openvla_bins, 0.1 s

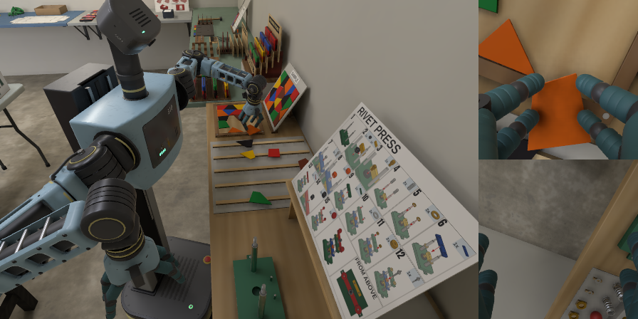R -181 241 524, 0 78 63, 87 -31 39, 112, tips 19 -66 131, 19 66 131, -19 66 131, -19 -66 131. L 49 -169 1308, -11 63 77, 88 -29 37, 25, tips 18 22 130, 19 -19 130, -19 -26 131, -19 26 131. Base. Camera 747, 0 -78 -63

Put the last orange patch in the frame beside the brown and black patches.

128 128 128 128 128 128 255 128 128 128 128 128 128 128 128 128 128 128 128 130 115 146 128 145 142 57 128 128 128 128 128 128 128 128 128 128 128 128 128 128 128
